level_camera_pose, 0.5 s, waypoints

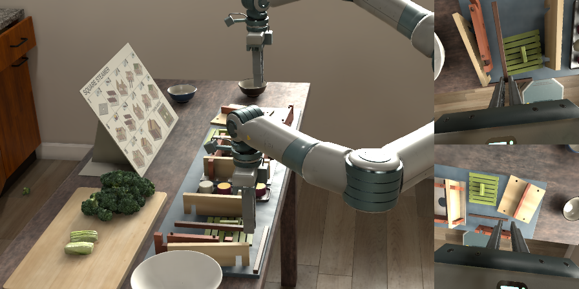R 88 811 2104, 0 100 0, 20 0 98, 22. L 30 902 1416, 0 100 0, 20 0 98, 10. Base. Camera 976, -2 44 90, 100 5 0
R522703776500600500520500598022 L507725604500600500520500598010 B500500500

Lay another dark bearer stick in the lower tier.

L540716643500600500520500598000
